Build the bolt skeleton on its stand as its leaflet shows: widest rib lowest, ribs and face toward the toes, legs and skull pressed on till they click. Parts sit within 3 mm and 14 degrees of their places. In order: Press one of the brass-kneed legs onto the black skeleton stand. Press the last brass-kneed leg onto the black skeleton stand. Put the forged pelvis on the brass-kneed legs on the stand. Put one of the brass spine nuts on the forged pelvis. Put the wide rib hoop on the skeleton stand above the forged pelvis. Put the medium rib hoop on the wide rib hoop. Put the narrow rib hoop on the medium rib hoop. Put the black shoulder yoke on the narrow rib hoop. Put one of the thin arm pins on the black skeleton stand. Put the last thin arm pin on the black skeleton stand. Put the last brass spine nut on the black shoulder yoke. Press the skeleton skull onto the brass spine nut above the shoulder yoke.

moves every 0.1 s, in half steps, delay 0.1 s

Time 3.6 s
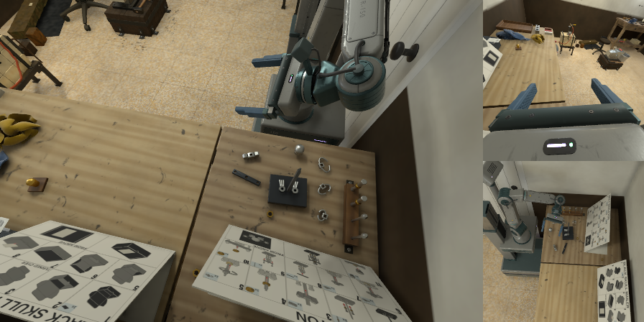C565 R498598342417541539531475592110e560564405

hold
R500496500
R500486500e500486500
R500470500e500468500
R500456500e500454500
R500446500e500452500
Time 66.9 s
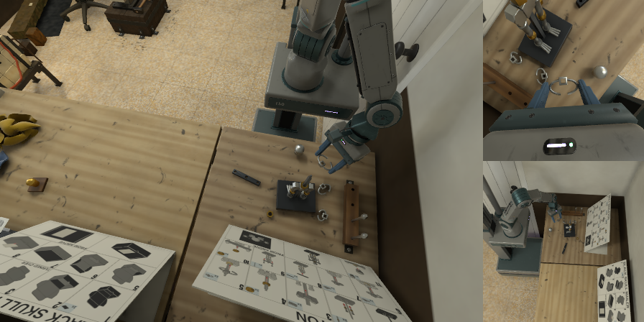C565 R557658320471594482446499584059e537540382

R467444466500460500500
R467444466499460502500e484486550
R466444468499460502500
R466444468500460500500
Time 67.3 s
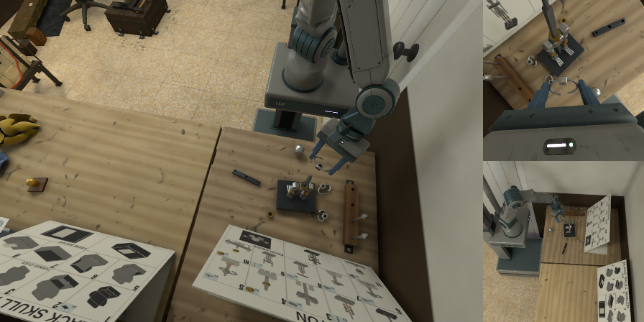C565 R550647314476594475425499566059e534537392

R468444469500460500500
R470442469500460500500
R470442469500458500500
R471442471500458500500
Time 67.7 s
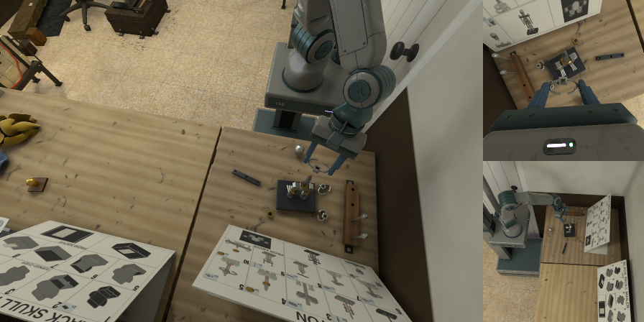C565 R544636307483594470410498544059e529537399

R471442474500460500500
R473444475500462500500
R480468480500470500500
R485496486500478500500
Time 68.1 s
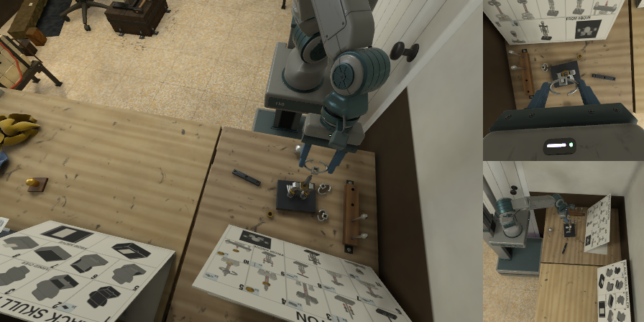C565 R538624302492594467402498518059e517541401

R495508492499488502500
R498504496
hold
hold
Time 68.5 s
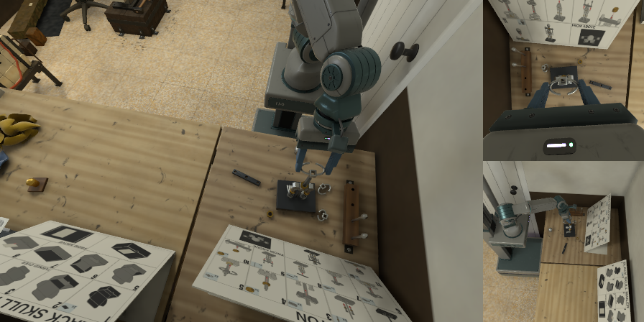C565 R537625301494594466401497510059e515542400

hold
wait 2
R502508501
R502514501498498499500
R501520498
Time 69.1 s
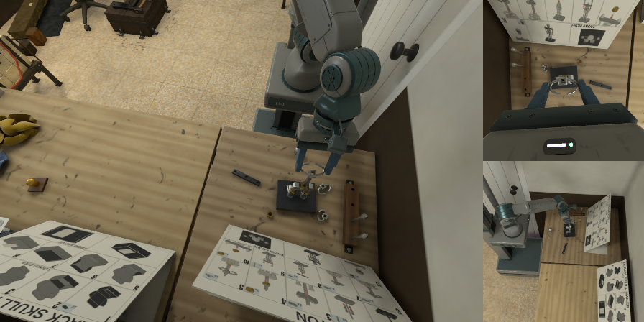C565 R537626301494594466401498510059e515542400

R498520499
R500520500
R502518501
R502512501
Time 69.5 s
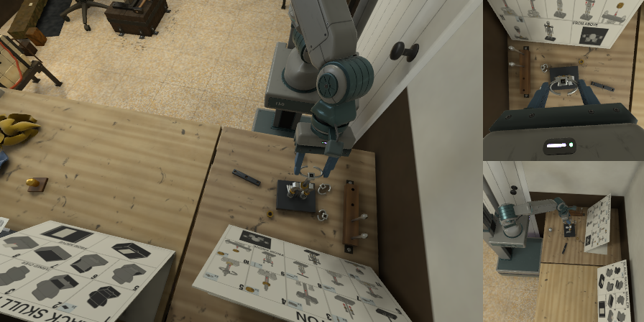C565 R537630301495594465400498509059e515542399

hold
hold
R501524498
R500544500
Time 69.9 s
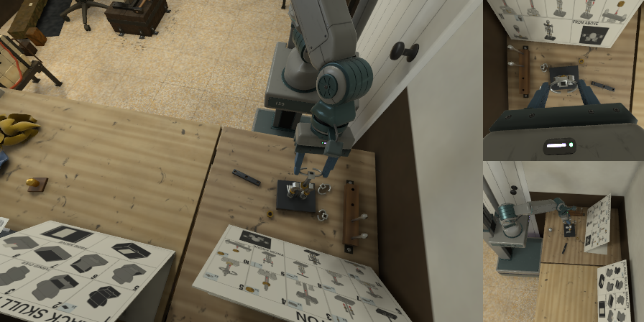C565 R537631301495593465400498510059e515542398

R500562500
R500566500
R500544500500500500460
R501528503500500500460
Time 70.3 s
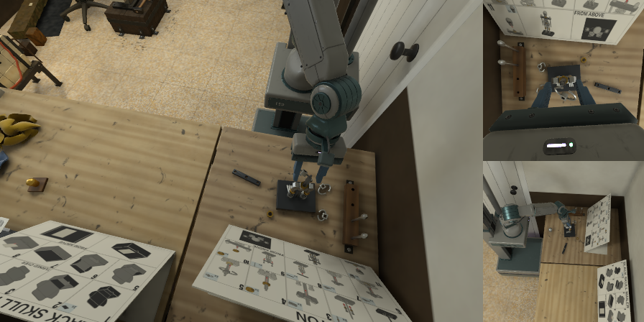C565 R537642301495594465400498509040e514544394

R500514500500500500460
hold
R501500498
hold
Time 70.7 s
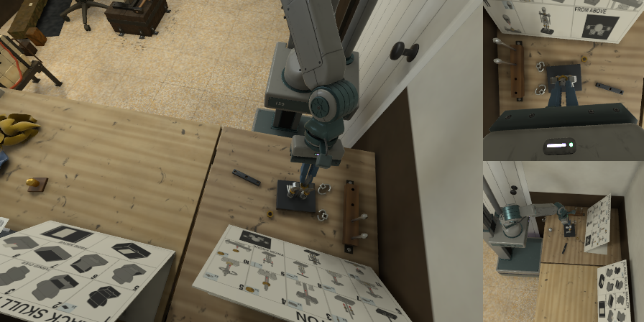C565 R537643301495594465400498509008e514544393

hold
hold
hold
hold
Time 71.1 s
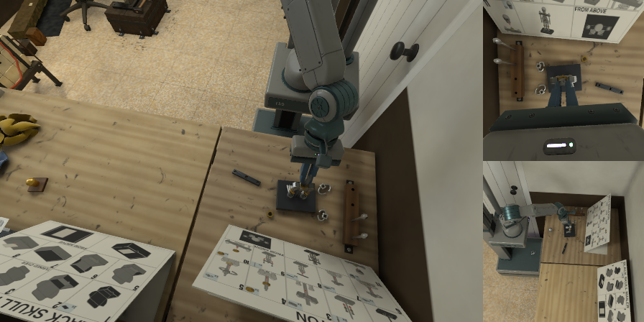C565 R537643301495594465400498509008e514544393

hold
hold
hold
hold
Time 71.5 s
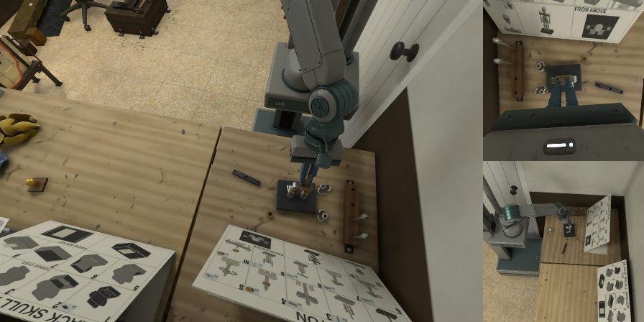C565 R537643301495594465400498509008e514544393

hold
R501500498500500500522
hold
hold
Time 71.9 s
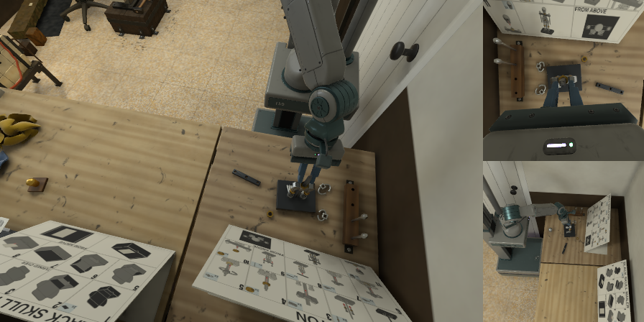C565 R537643301495594465400498509030e514544393

hold
R498492503
R501468510
R498446518500496500506
R492438526500486500500
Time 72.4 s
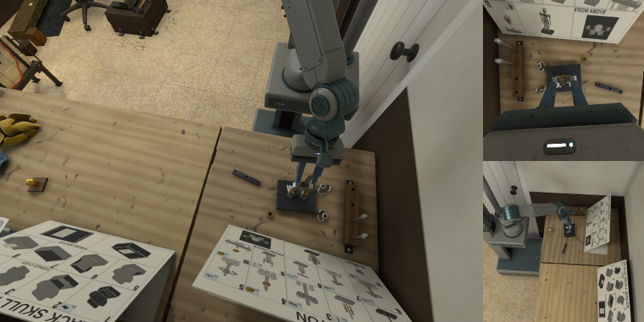C565 R537639302495594465400498509030e515543397

R482448531498476499506
R474468533498468499500
R470484535498462499507
R469492532498460499500
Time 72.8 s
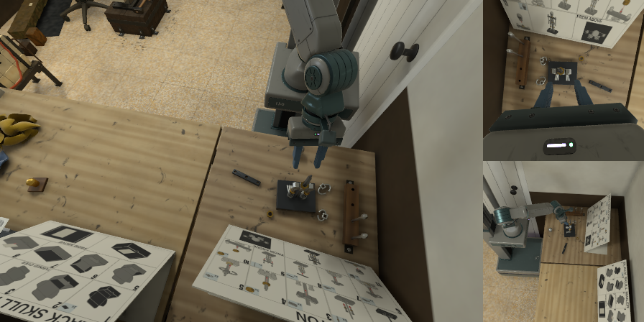C565 R534630308501593464400498492050e505546409

R469490532497460498505
R469490532497462498500
R471490534498462499505
R471490534498462499500
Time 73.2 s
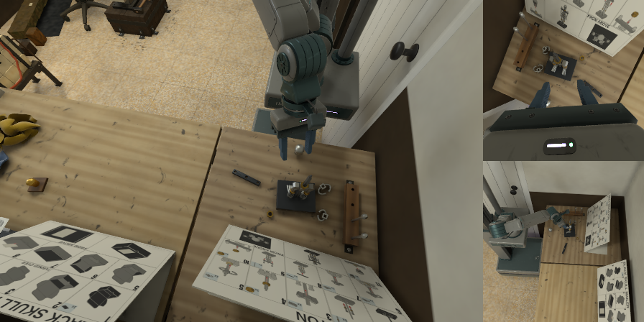C565 R528629315512593464406499465060e490557418

R471488534498460499504
R471486534498460499500
R472486532498460499503
R472484532498462499500
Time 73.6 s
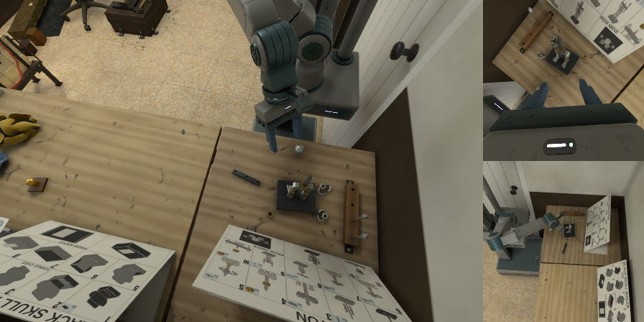C565 R522626322522592468419499441066e479569424

R471484534499462497500
R471484534499460497500
R472484532498462499504
R476486530498466499500
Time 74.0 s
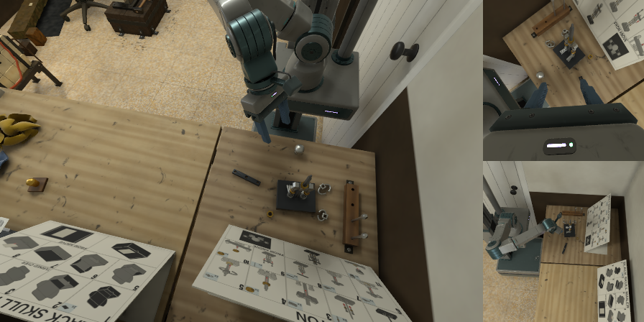C565 R516623328532591474438499421071e472580428

R482488524498474499500
R490494512
hold
hold
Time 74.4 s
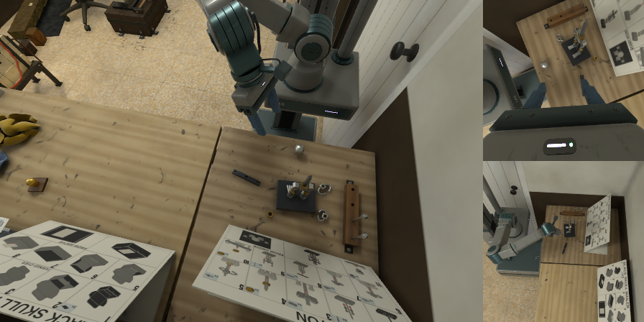C565 R513621332536591478451499413070e470584429

hold
hold
R478508526500502500504e503506533
R454516551499504497509
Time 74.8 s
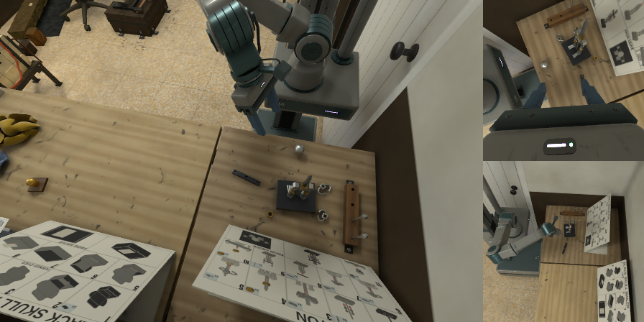C565 R512621333535591478450499413070e470584430

R435520574498506496500
R430522581498506496505
R429524583498508496500
R426524583498508496505
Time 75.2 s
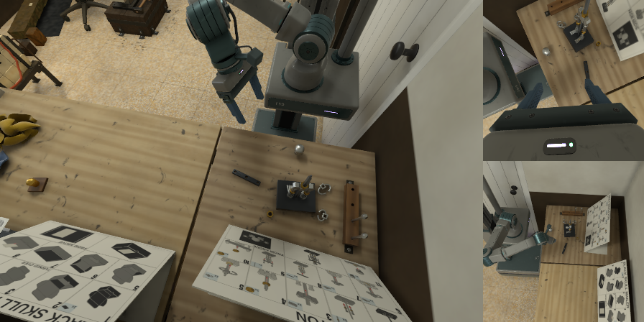C565 R499626349537590475446499416084e471593449

R426526583499508497500
R426526583499506497505
R425524585499508497500
R425524585498508496505
